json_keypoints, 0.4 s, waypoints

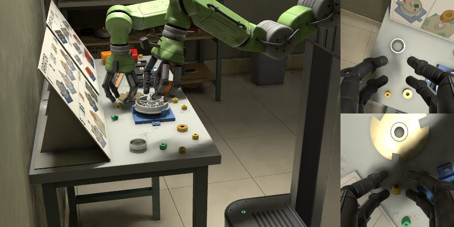R 645 18 32, 3 0 -100, -91 42 -2, 26, tips 18 -21 146, 18 21 147, -18 21 147, -18 -21 147. L 571 311 151, 32 11 -94, 32 -95 0, 30, tips 18 23 147, 18 -23 147, -18 -23 147, -18 23 147. Base. Camera 743 1464 605, -16 -90 -40, -98 18 -1
{"right": {"points": [642.4, 17.7, 151.7, 666.4, 8.4, 32.2, 624.6, 27.6, 31.2], "thumb": [18.4, -20.7, 146.4], "index": [18.4, 21.4, 146.7], "middle": [-18.4, 21.4, 146.7], "ring": [-18.4, -21.0, 147.0]}, "left": {"points": [532.5, 298.6, 263.6, 579.1, 287.8, 150.7, 563.1, 335.1, 150.7], "thumb": [18.4, 22.9, 146.9], "index": [18.4, -23.0, 146.6], "middle": [-18.4, -23.0, 146.6], "ring": [-18.4, 23.0, 146.6]}, "base": [0.0, 0.0, 0.000]}

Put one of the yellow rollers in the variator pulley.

{"right": {"points": [637.5, 31.1, 166.1, 678.4, 24.8, 51.2, 634.6, 15.5, 45.0], "thumb": [18.4, -20.8, 146.4], "index": [18.4, 21.0, 146.0], "middle": [-18.4, 20.5, 146.7], "ring": [-18.4, -20.9, 147.0]}, "left": {"points": [532.4, 299.0, 263.6, 579.0, 288.0, 150.7, 562.9, 335.5, 150.6], "thumb": [18.4, 22.7, 146.3], "index": [18.4, -23.4, 146.6], "middle": [-18.4, -23.4, 146.6], "ring": [-18.4, 23.4, 146.7]}, "base": [-0.2, -0.3, 0.000]}
